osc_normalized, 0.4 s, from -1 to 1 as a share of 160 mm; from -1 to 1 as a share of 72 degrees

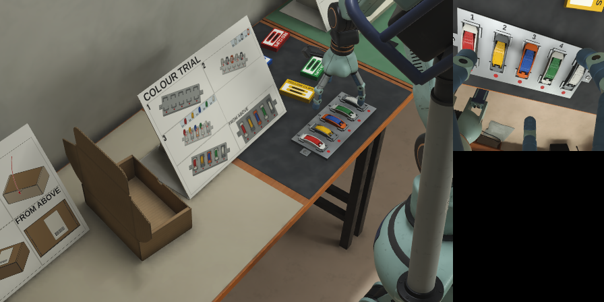R 383 -247 911, -1 -1 -100, -23 -97 1, 122, tips 0 -71 147, 60 32 149, -58 36 150. Base. Camera -268 1051 2131, 43 -55 -71, -78 -62 0

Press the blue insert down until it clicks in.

[0.065, 0.006, 0.285, -0.001, -0.004, -0.198, -0.86, 0.000, 0.010, 0.001, -0.008, 0.002, 0.001, 0.003, -0.014, -0.005, 0.000, 0.000, 0.000]
